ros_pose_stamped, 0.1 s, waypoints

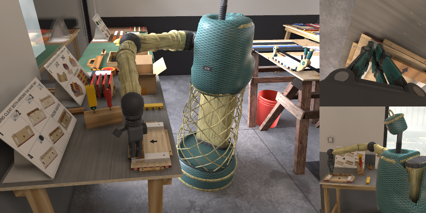R 942 11 63, 0 0 -100, -66 -75 0, 8. Base. Camera 1473 478 695, -72 -47 -51, -55 83 0
pose: {position: {x: 0.9423, y: 0.0115, z: 0.0626}, orientation: {x: -0.935, y: 0.355, z: 0.001, w: 0.002}}
gripper: {position: 0.0079}
base: {forward: 0.0000, left: 0.0000, turn_left: 0.000}

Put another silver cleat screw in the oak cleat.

pose: {position: {x: 0.9425, y: 0.0113, z: 0.0622}, orientation: {x: -0.935, y: 0.354, z: -0.003, w: 0.002}}
gripper: {position: 0.0201}
